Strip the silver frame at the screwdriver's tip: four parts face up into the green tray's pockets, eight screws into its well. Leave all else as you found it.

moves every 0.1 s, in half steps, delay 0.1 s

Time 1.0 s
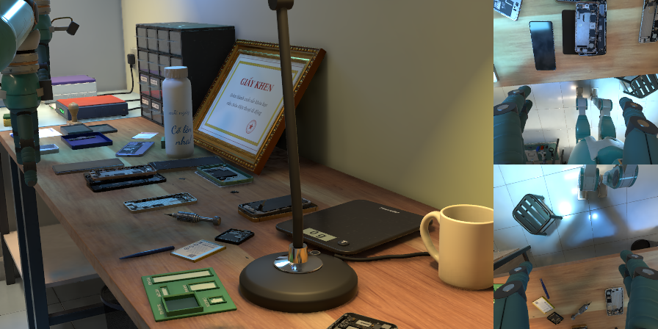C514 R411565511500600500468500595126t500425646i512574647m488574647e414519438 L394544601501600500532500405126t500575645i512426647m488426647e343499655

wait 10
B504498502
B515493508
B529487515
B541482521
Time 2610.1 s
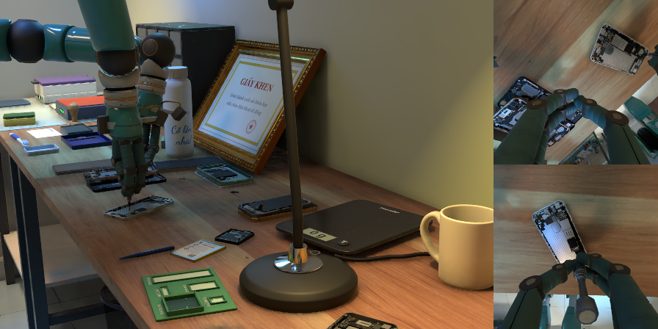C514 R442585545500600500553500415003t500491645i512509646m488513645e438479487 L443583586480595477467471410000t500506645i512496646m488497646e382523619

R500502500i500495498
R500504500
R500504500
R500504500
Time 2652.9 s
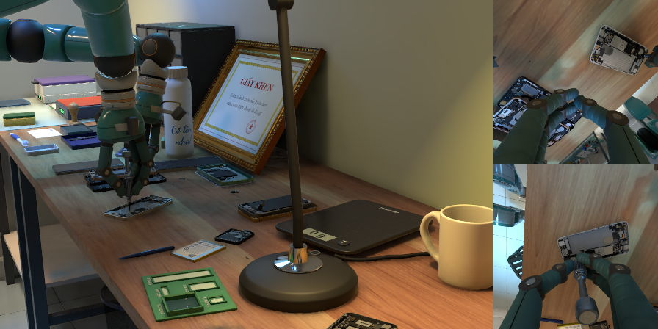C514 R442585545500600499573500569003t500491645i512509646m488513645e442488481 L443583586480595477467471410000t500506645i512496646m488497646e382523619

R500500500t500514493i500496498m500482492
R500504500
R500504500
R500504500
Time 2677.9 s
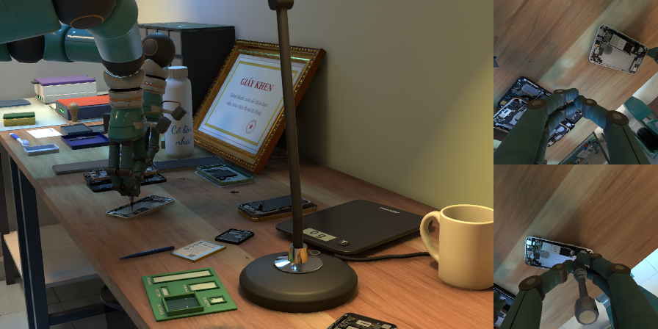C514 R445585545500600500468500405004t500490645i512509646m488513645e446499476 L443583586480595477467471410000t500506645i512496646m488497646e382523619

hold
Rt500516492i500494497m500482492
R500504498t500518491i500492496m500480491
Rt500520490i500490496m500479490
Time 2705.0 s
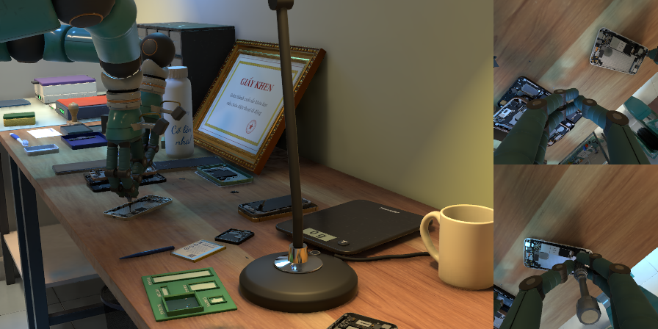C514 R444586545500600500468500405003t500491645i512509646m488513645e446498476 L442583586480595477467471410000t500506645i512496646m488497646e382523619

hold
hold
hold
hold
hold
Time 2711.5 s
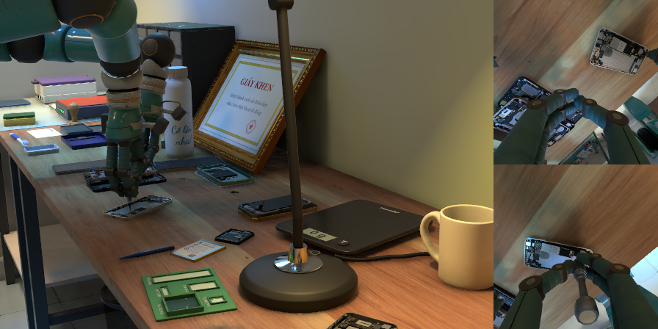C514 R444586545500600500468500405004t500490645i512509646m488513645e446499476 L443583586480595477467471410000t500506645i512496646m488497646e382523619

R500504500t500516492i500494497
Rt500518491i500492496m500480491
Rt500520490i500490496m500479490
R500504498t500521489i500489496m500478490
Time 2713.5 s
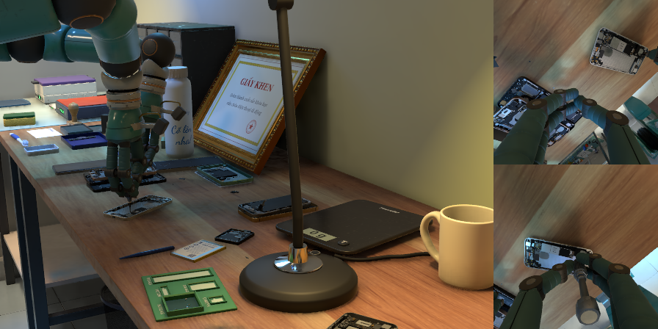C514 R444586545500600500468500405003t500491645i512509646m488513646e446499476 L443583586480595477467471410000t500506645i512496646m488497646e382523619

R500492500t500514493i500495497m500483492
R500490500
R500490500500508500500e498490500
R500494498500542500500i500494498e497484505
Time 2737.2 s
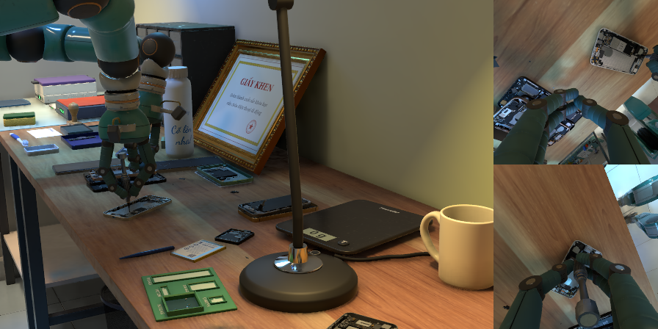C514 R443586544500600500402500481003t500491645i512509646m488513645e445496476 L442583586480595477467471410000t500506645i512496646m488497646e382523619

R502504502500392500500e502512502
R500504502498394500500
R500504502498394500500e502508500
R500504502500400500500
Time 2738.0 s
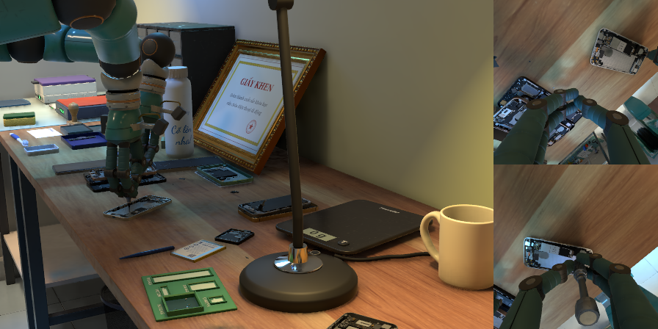C514 R443586545500600500468500405003t500491645i512509646m488513645e446499476 L442583586480595477467471410000t500506645i512496646m488497646e382523619

hold
hold
hold
hold
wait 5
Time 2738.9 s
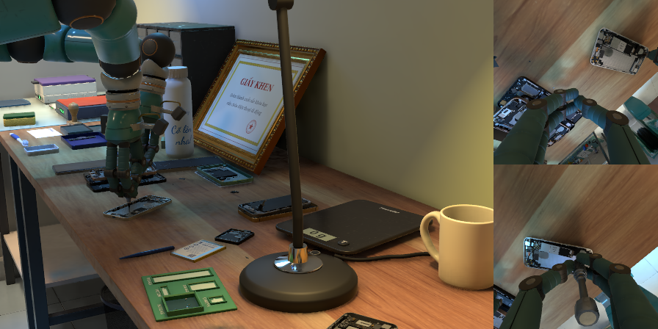C514 R443586545500600500468500405003t500491645i512509646m488513645e446499476 L442583586480595477467471410000t500506645i512496646m488497646e382523619

hold
R500500500
R500496500
R500496500t500519490i500493497m500480490
R502496500t500514493i500496499m500483493
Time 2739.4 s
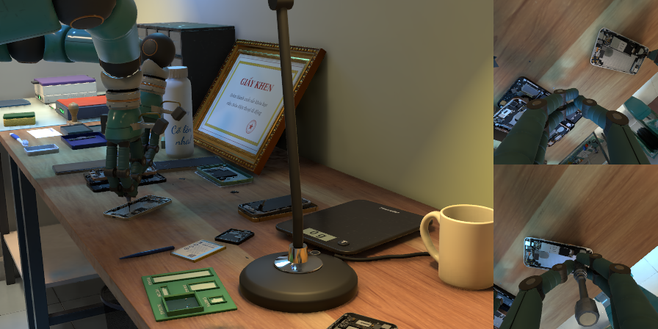C514 R444585545500600500468500405003t500491645i512509646m488513645e446499476 L443583586480595477467471410000t500506645i512496646m488497646e382523619

R502500500
R502502500
R500504500i500495498m500482492
R500504498
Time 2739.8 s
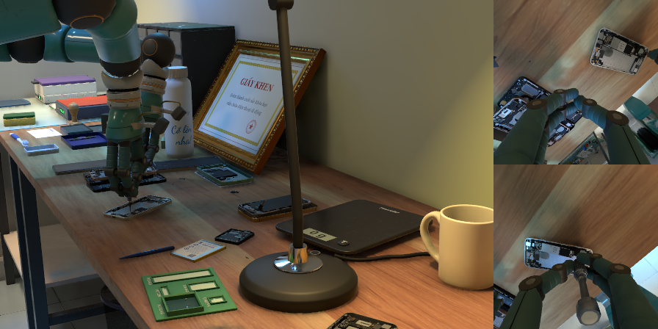C514 R444585545500600500468500405004t500490645i512509646m488513646e446499475 L443583586480595477467471410000t500506645i512496646m488497646e382523619

R500504498
R500506500
hold
Rt500517491i500493497m500481491
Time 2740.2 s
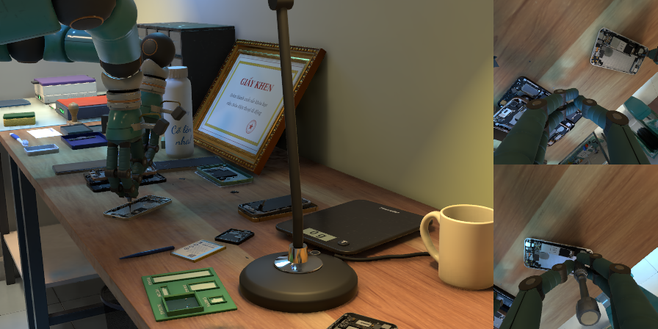C514 R444586545500600500468500405004t500490645i512509646m488513645e446499476 L442583586480595477467471410000t500506645i512496646m488497646e382523619

Rt500519490i500492497m500479490
Rt500521489i500490496m500478489
hold
hold
hold
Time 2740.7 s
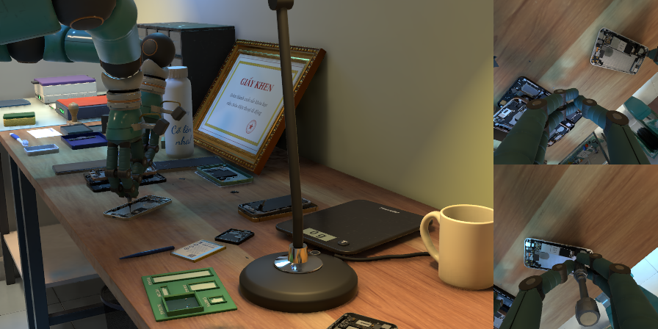C514 R444586545500600500468500405003t500491645i512509646m488513645e446499476 L442583586480595477467471410000t500506645i512496646m488497646e382523619

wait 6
R498500498
R498494498
hold
Rt500515492i500495498m500482492
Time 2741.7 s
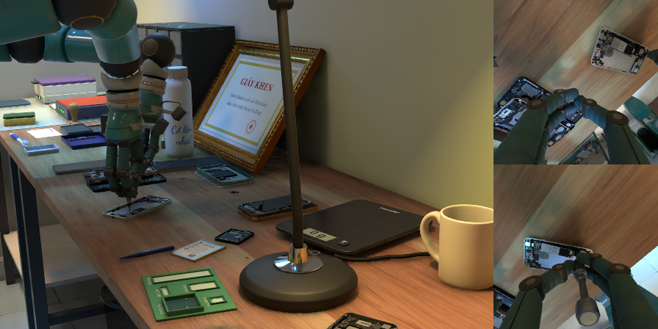C514 R444585545500600500468500405003t500491645i512509646m488513645e446499475 L443583586480595477467471410000t500506645i512496646m488497646e382523619

Rt500514493
R500502500
R500504500
R500506500
hold
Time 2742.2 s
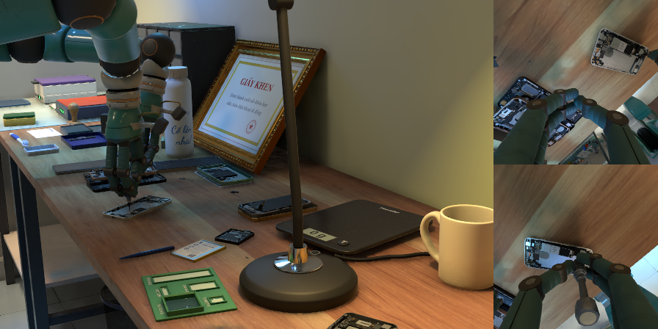C514 R444586545500600500468500405004t500490645i512509646m488513645e446499475 L443583586480595477467471410000t500506645i512496646m488497646e382523619

R500504500
hold
Rt500516492
Rt500518491i500493497m500480491
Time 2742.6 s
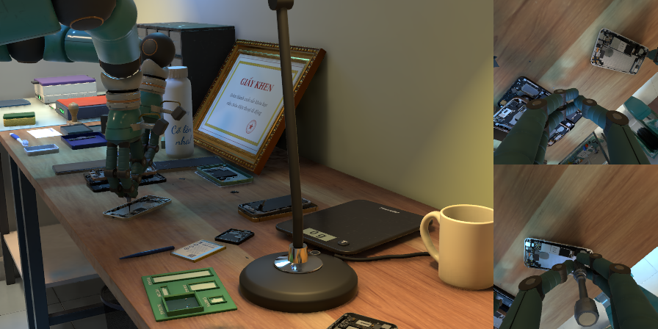C514 R444586545500600500468500405004t500490645i512509646m488513645e446499475 L442583586480595477467471410000t500506645i512496646m488497646e382523619

Rt500520489i500491496m500479490
Rt500521489i500490496m500478490
hold
hold
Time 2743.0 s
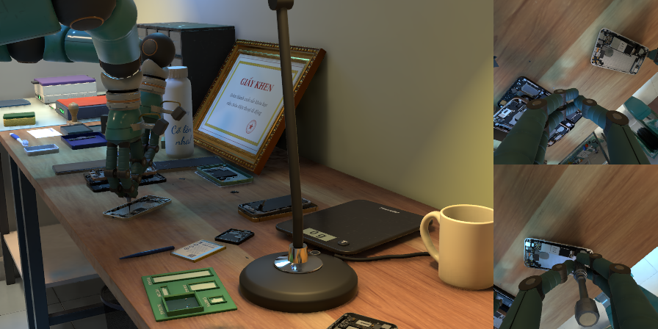C514 R444586545500600500468500405003t500491645i512509646m488513645e446499475 L442583586480595477467471410000t500506645i512496646m488497646e382523619

hold
hold
hold
hold
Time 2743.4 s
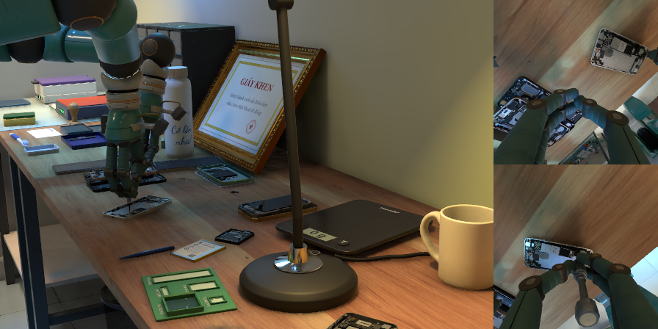C514 R444586545500600500468500405003t500491645i512509646m488513645e446499475 L442583586480595477467471410000t500506645i512496646m488497646e382523619

hold
hold
hold
hold
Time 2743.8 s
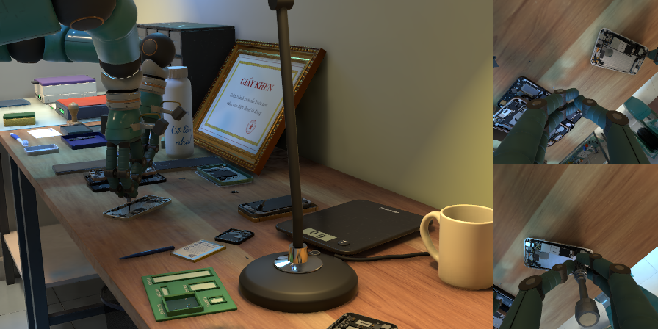C514 R444586545500600500468500405003t500491645i512509646m488513645e446499475 L442583586480595477467471410000t500506645i512496646m488497646e382523619

R500502500
R500500500
R500498500
R500494500t500518491i500492497m500479491e498490500
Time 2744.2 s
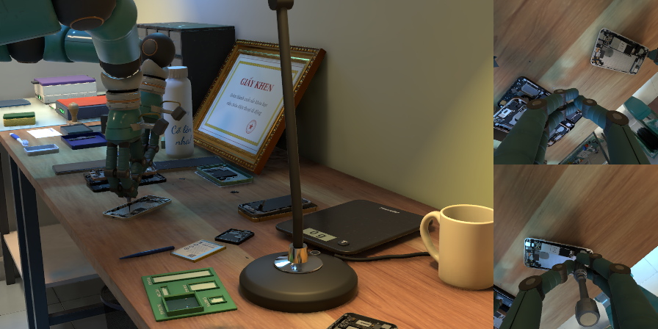C514 R444586545500600500468500405003t500491645i512509646m488513645e446499475 L442583586480595477467471410000t500506645i512496646m488497646e382523619

R500492500t500514493i500496498m500482492
R500490500
R500490500500506500500
R502492500500540500500i500495498
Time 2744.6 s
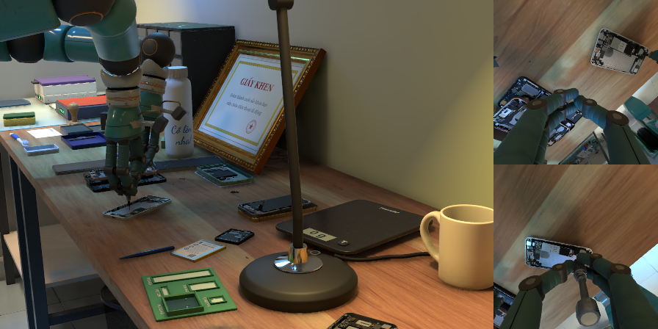C514 R444584545500600500468500405004t500490645i512509646m488513646e446497475 L443583586480595477467471410000t500506645i512496646m488497646e382523619

R502498498500580500500e498490500
R502500498500600500500
R500500498500602500500t500517492i500493498m500481491
R497502496500602500500t500519490i500491497m500479490e500492502
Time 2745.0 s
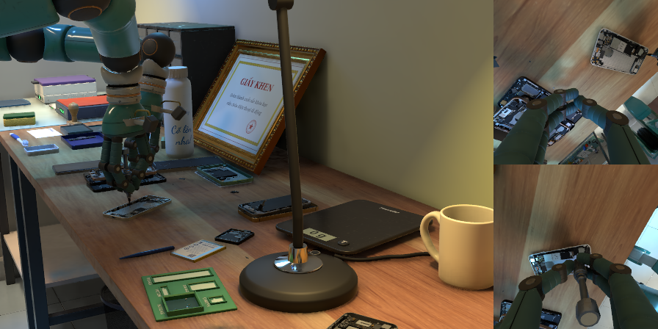C514 R444583544500600500428500431004t500490645i512509646m488513646e445496475 L443583586480595477467471410000t500506645i512496646m488497646e382523619

R497500496500602500500t500521489i500489496m500477489
R498498498502602500500e495486505
R498500498502602500500i500490496
R498498498500602500500e496488503
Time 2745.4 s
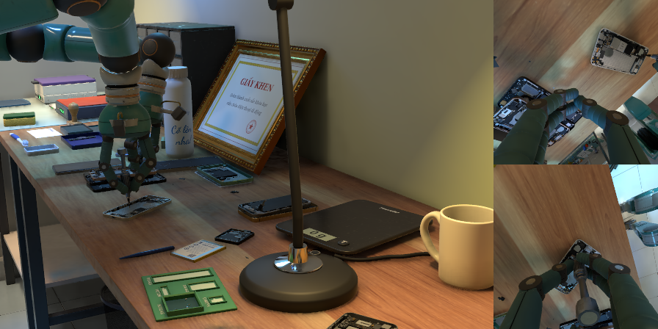C514 R443584544500600500400500509003t500491645i512509646m488513646e445494476 L442583586480595477467471410000t500506645i512496646m488497646e382523619

R498498498500602500500
R498500500500604500500e495486509
R498500502500604500500
R498500502502602500500e495486507
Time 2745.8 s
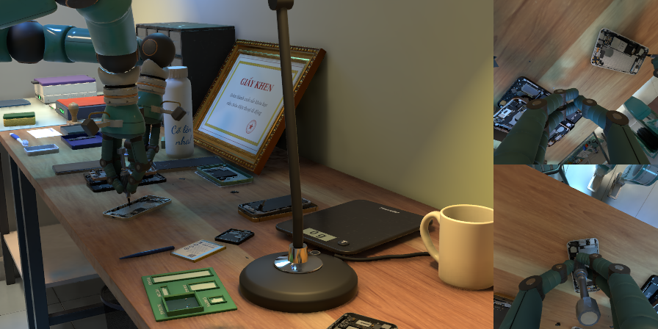C514 R443583544500600500434500575003t500491645i512509646m488513646e444491477 L443582586480595477467471410000t500506645i512496646m488497646e382523619

R496502501502602500500
R496498501500602500500e493482509
R498498502500596502500
R500500502500562500500
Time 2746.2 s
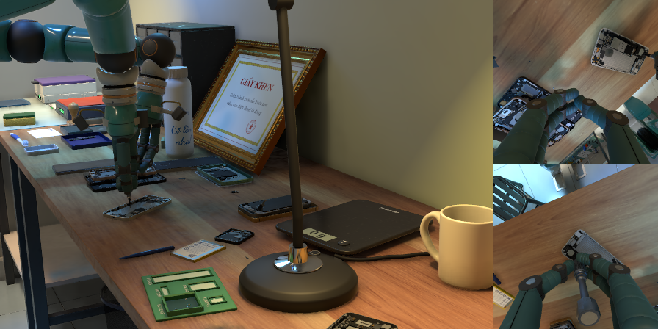C514 R442583544500600499502501600003t500491645i512509646m488513646e443488479 L443583586480595477467471410000t500506645i512496646m488497646e382523619

R500502500500524500500
Rt500518490i500492496m500479490
Rt500514493i500496498m500482492
hold
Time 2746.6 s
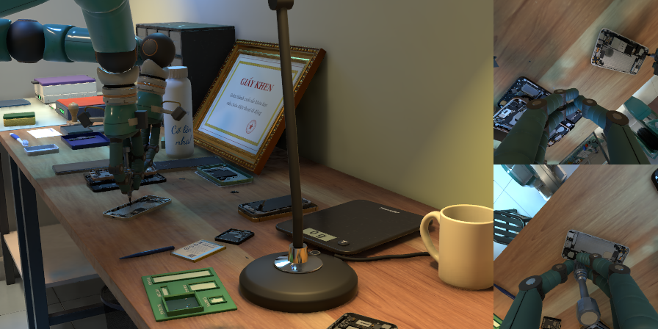C514 R442584544500600499521501598003t500491645i512509646m488513646e443488479 L443583586480595477467471410000t500506645i512496646m488497646e382523619

Ri500495498
hold
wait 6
R498498502502544500500
R498498502502588500500e493484509
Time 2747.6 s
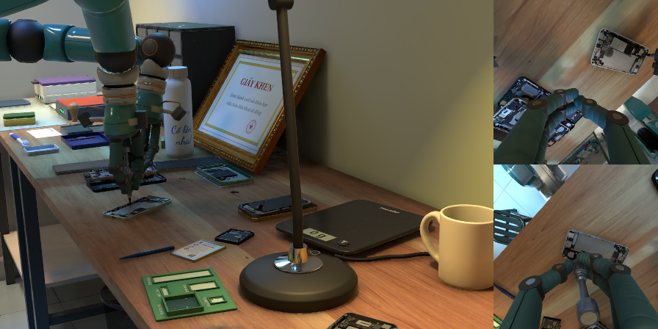C514 R442584544500600500524501597004t500490645i512509646m488513646e443488479 L443583586480595477467471410000t500506645i512496646m488497646e382523619

R501500504500606500500t500515493i500494498
R501500504500606500500t500518491i500492497m500480491e491482518
R501500504502606500500t500520490i500490496m500478490
R501498504502608500500t500521489m500478489
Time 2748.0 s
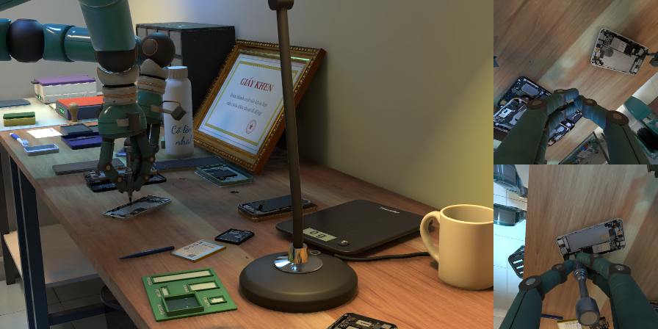C514 R442584545500600499585500553003t500490645i512509646m488513646e441484482 L443583586480595477467471410000t500506645i512496646m488497646e382523619

R502500502502608502500e490482514
R502500502500606500500
R502498502500606500500
R502500502502608500500
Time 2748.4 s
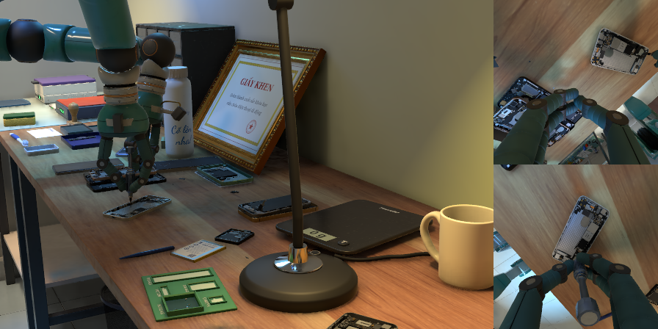C514 R442583545500600499597500478003t500491645i512509646m488513646e439480485 L443583586480595477467471410000t500506645i512496646m488497646e382523619

R504500501502608500500e496494503
R504500499500600500500
R500504498500564500500
R498506498
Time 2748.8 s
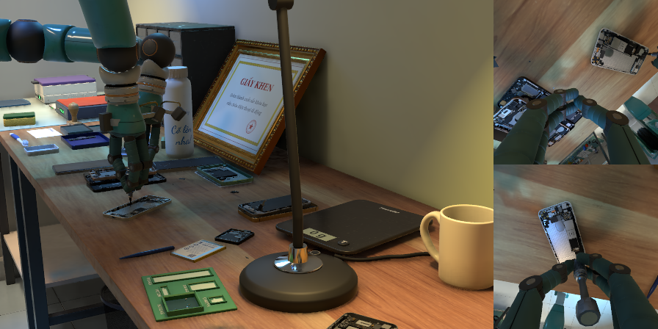C514 R443584545500600499562500421003t500491645i512509646m488513646e438479486 L442583586480595477467471410000t500506645i512496646m488497646e382523619

R497508496t500518491i500492497m500479490
R500508498t500514493i500495498m500482492
R500508500
hold
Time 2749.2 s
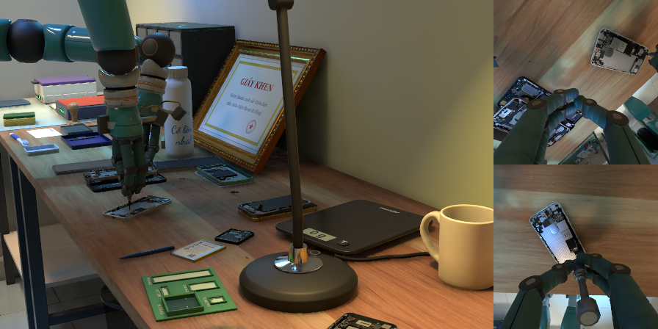C514 R443585545500600499553499415004t500490645i512509646m488513646e438480487 L443583586480595477467471410000t500506645i512496646m488497646e382523619

R500504500
R500504500
hold
Rt500516492i500493497m500481491
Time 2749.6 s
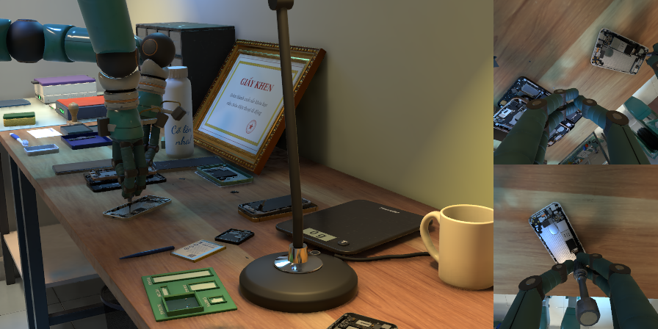C514 R443586545500600500554499416004t500490645i512509646m488513646e438480487 L442583586480595477467471410000t500506645i512496646m488497646e382523619

Rt500519490i500491496m500479490
Rt500521489i500490495m500478489
hold
Ri500490496
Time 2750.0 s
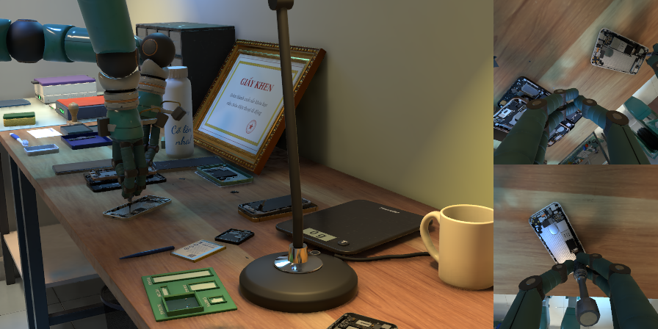C514 R443586545500600500554499416003t500491645i512509646m488513645e438480487 L442583586480595477467471410000t500506645i512496646m488497646e382523619

hold
hold
hold
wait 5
R500498500
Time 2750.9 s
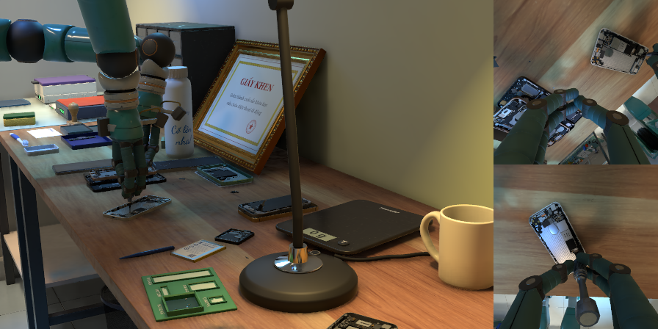C514 R443586545500600500554499416003t500491645i512509646m488513645e438480487 L442583586480595477467471410000t500506645i512496646m488497646e382523619

R500494500
R500494500t500518491i500492497m500479491
Rt500514493i500495498m500482492
hold
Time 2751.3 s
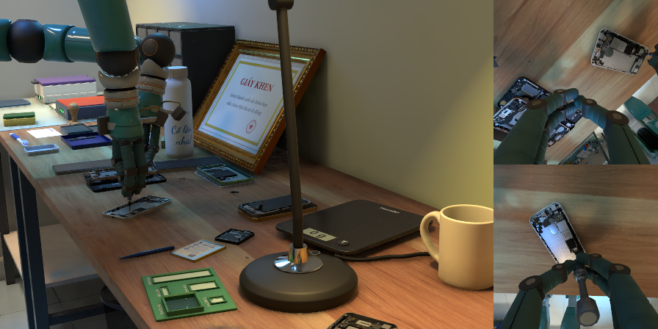C514 R443585545500600500554499416003t500490645i512509646m488513646e438480487 L443583586480595477467471410000t500506645i512496646m488497646e382523619

R500502502
R500504502
R500504500
R500504500
R500504500
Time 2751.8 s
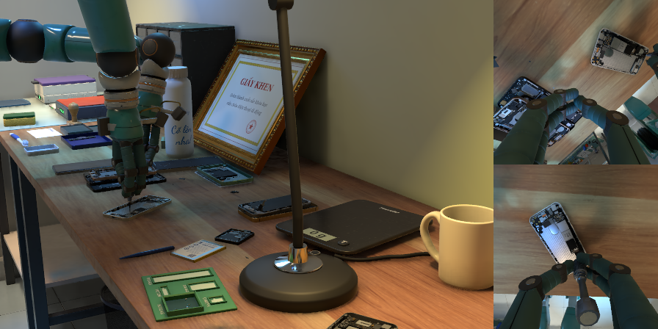C514 R443586545500600500554499416004t500490645i512509646m488513646e438480487 L443583586480595477467471410000t500506645i512496646m488497646e382523619

hold
Rt500516492i500493497m500481491
Rt500519490i500491496m500479490
Rt500521489i500490495m500478489
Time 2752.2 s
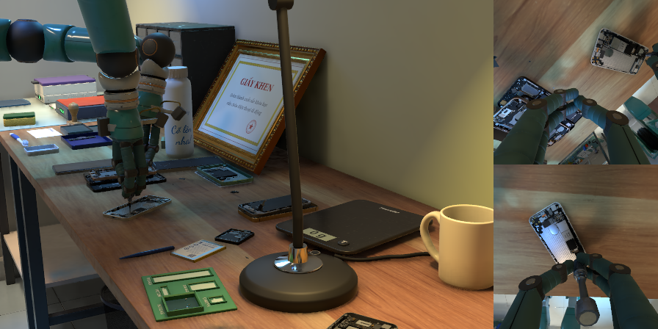C514 R443586545500600500554499416003t500490645i512509646m488513645e438480487 L442583586480595477467471410000t500506645i512496646m488497646e382523619

hold
Ri500490496
hold
hold
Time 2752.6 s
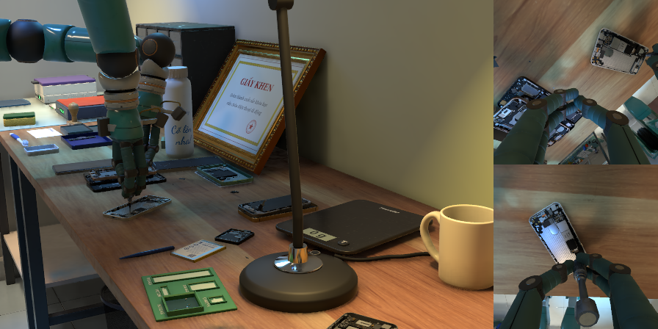C514 R443586545500600500554499416003t500491645i512509646m488513645e438480487 L442583586480595477467471410000t500506645i512496646m488497646e382523619

hold
hold
hold
hold
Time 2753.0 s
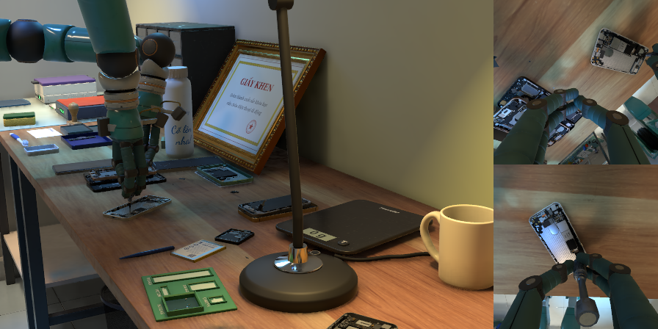C514 R443586545500600500554499416003t500491645i512509646m488513645e438480487 L442583586480595477467471410000t500506645i512496646m488497646e382523619

hold
hold
R500498498
R500494498
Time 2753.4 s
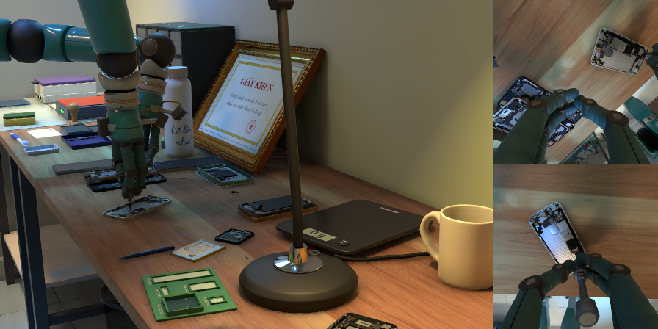C514 R443586545500600499554499416003t500491645i512509646m488513645e438480487 L442583586480595477467471410000t500506645i512496646m488497646e382523619

R500494500t500518491i500492497m500479491
Rt500514493i500495498m500482492
R500500500
R500502500
R500504500
